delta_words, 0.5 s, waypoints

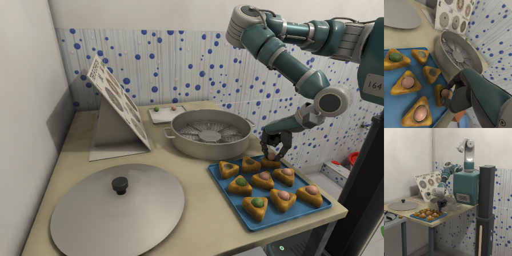R 251 349 534, 0 100 0, -75 0 66, 8, tips 16 30 124, 15 62 125, 7 44 69, -10 41 61, -22 40 55. Base. Camera 1194, 1 45 89, 100 -3 0

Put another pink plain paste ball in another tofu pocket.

R up 6 tipaway 0 open 4t500497500i500503500m500500501r500500500l500500500 B500500500
